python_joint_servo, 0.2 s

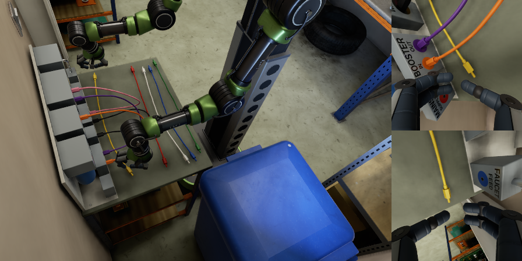R joints 9 19 66 -7 -111 10, 555 -337 72, 20 -26 -94, 94 -23 26, 22, tips 0 -20 130, 12 19 131, -12 19 131. L joints 0 10 79 -10 -98 -30, 562 214 66, 41 -17 -90, -76 47 -44, 13, tips 0 15 129, 12 -14 131, -12 -14 131. Torso joints 767. Base. Camera 640 678 1084, -33 -42 -84, -89 43 14
right.servo_j([0.150, 0.339, 1.153, -0.124, -1.939, 0.175])
right.gripper.move(0.022)
right.move_thumb(0.000, -0.020, 0.130)
right.move_index(0.012, 0.019, 0.131)
right.move_middle(-0.012, 0.019, 0.131)
left.servo_j([-0.006, 0.169, 1.373, -0.175, -1.717, -0.516])
left.gripper.move(0.013)
left.move_thumb(0.000, 0.015, 0.129)
left.move_index(0.012, -0.014, 0.131)
left.move_middle(-0.012, -0.014, 0.131)
torso.move(0.767)
base.move(0.000, 0.000, 0.000)

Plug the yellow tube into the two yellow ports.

right.move_index(0.012, 0.019, 0.130)
right.move_middle(-0.012, 0.019, 0.130)
left.servo_j([-0.038, 0.196, 1.347, -0.158, -1.805, -0.271])
left.move_thumb(0.000, 0.016, 0.130)
left.move_index(0.012, -0.015, 0.131)
